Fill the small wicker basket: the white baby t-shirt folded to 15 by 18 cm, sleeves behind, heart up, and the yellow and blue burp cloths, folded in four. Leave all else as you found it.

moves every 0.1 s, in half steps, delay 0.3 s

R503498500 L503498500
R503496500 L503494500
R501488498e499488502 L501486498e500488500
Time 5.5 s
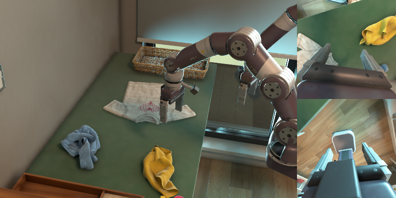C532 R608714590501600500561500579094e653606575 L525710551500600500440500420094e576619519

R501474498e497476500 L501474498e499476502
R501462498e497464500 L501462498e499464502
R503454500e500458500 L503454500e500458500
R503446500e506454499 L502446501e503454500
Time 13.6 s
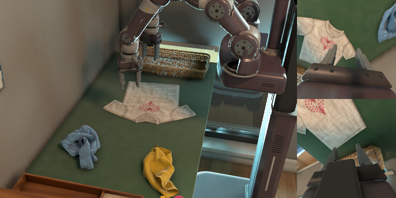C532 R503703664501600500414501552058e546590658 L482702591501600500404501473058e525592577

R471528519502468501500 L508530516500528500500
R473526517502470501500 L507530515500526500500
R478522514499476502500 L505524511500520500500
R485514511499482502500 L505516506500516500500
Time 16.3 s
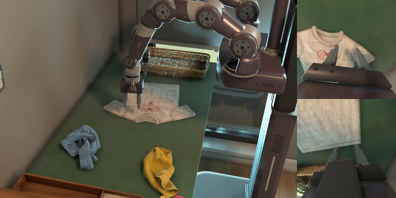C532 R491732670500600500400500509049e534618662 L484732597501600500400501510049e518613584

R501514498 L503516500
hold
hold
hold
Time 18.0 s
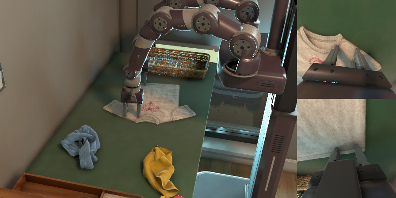C532 R491743670500600500400500509049e533630662 L484743597500600500400500509049e516625585

R503504500 L503504500
hold
R500500500
hold
hold
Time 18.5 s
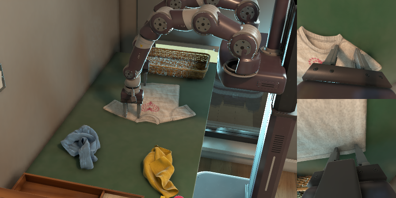C532 R491744670500600500400500509049e533630662 L484744597500600500400500509049e516625585

R503500500
R501502498
R501502498
hold
hold
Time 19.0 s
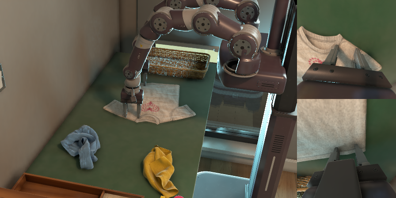C532 R491744670500600500400500509049e533631662 L484744597500600500400500509049e516625585

hold
R503500500500500500490 L503502500500500500490
R503500500500500500490 L503502500500500500490
L503502500500500500493
R500500500499500502504 L500502500502500501503
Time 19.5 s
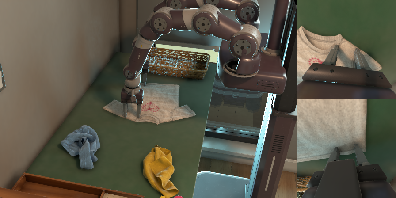C532 R491745670500600500400500509048e533631662 L484744597500600500400500509049e516625585

R500500500499500502495 L500502500502500501493
R503500500500500500500 L503502500500500500490
hold
L503502500500500500503
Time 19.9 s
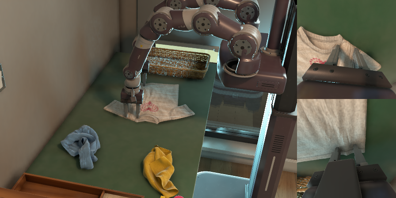C532 R491745670500600500400500509043e533631662 L484744597500600500400500509042e516625585

hold
R500500500500500500491 L503502500500500500494
L503502500500500500490
R503500500500500500503 L503502500500500500490
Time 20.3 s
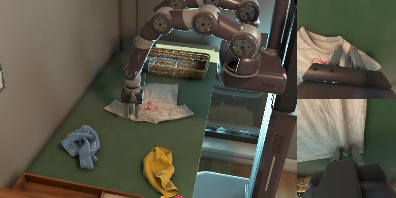C532 R491745670500600500400500509034e533631662 L484744597500600500400500509032e516625585

L501502498500500500503
R500500500500500500492 L501502498500500500494
R500500500500500500490 L503502500500500500490
hold
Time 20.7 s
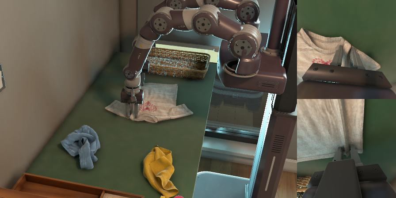C532 R491745670500600500400500509027e533631662 L484744597500600500400500509025e516625585

R503500500502500501503
R503500500500500500494 L503502500500500500493
R503500500500500500490
hold
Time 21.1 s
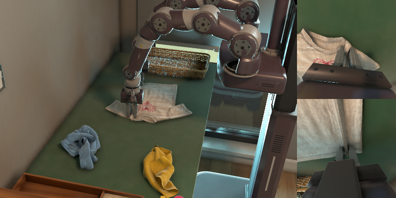C532 R491745670500600500400500509019e533632662 L484744597500600500400500509019e516625585

R501500498500500500503
hold
R502500501500500500493 L503502500500500500495
R502500501499500502493
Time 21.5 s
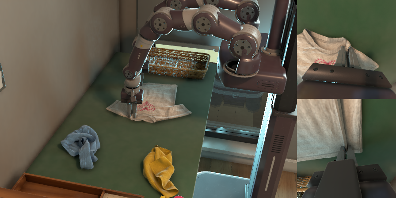C532 R491745670500600500400500509011e533631662 L484744597500600500400500509012e516625585

R501500498499500502505
hold
hold
R502500501500500500495
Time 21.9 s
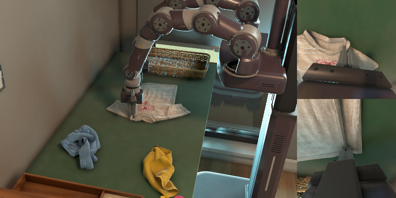C532 R491745670500600499400500509004e533631662 L484744597500600500400500509006e516625585

hold
hold
hold
hold
hold
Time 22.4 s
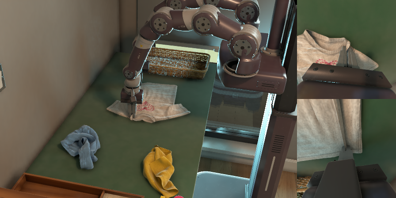C532 R491745670500600499400500510003e533631663 L484744597500600500400500509006e516625585

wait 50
R501494498 L503496500
R501486498 L503488500
R501476498 L501478498500500500495
R503470500 L501470498
R503468500 L504468498
R503470500 L503470500
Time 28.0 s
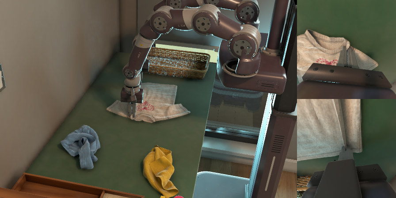C532 R491743670500600499400500509003e533630662 L484742598500600500400500509004e516624585

R503476500 L501476498
R502482501 L500482500
R502490501
hold
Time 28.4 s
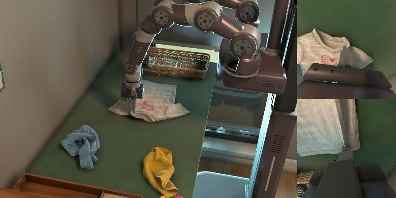C532 R491737669500600499400500509003e533624662 L484736597500600500400500509003e517619585

L503498500
hold
hold
R498506499 L501498498
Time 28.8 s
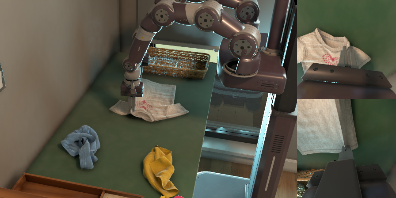C532 R491735670500600499400500509003e534622662 L484735597500600500400500509003e517617584

R496516499
R492526501
R490528500502500501500
R490524500
R494516501
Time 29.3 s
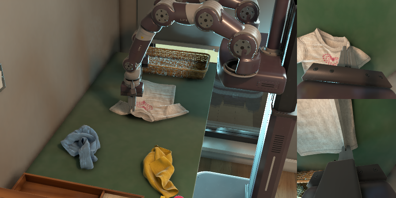C532 R490738670500600499400500509003e533625662 L484734597500600500400500509003e517617584

R500508500
hold
hold
hold
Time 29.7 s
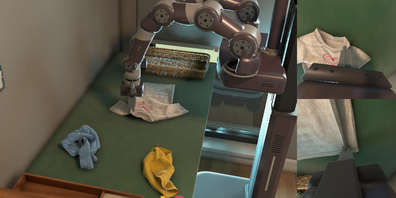C532 R488743670500600500400500509003e532631662 L484735597500600500400500509003e517617584

R501500498500500500515
hold
hold
hold
R502496501500500500518
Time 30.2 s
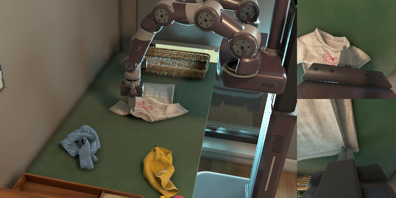C532 R488743670500600500400500509005e532631662 L484734597500600500400500509003e517617584

hold
hold
hold
hold
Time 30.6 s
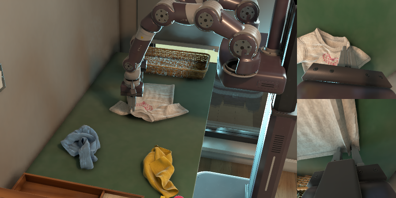C532 R488743670500600500400500509036e532632662 L484734597500600500400500509003e517617584

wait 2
R503488500
R501478498
R498468499
R493464500
R482470501
